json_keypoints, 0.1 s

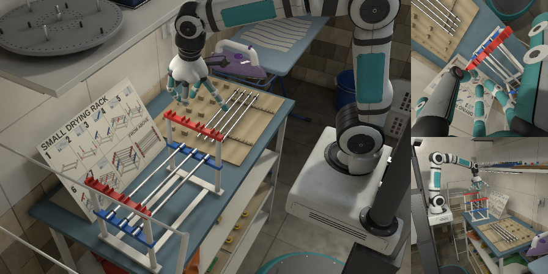R 523 128 1228, 12 -6 -99, 24 97 -3, 21, tips 0 -19 147, 113 -37 129, 11 15 146, -11 15 146, -113 -37 129. Base. Camera -2 918 1921, 38 -64 -67, -86 -51 0
{"arm": {"points": [508.8, 134.9, 1347.0, 518.2, 107.9, 1228.7, 528.2, 147.5, 1227.4], "thumb": [0.0, -18.6, 146.8], "index": [113.1, -36.6, 128.7], "middle": [10.6, 14.9, 146.5], "ring": [-10.7, 15.0, 146.3], "little": [-113.0, -36.8, 128.7]}, "base": [0.0, 0.0, 0.000]}

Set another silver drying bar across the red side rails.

{"arm": {"points": [515.1, 105.9, 1344.7, 518.0, 79.6, 1225.9, 533.9, 117.2, 1225.0], "index": [112.6, -36.6, 129.3], "middle": [10.8, 15.4, 146.7], "ring": [-10.4, 14.8, 146.3], "little": [-112.9, -36.5, 129.0]}, "base": [-0.2, 0.2, -0.001]}
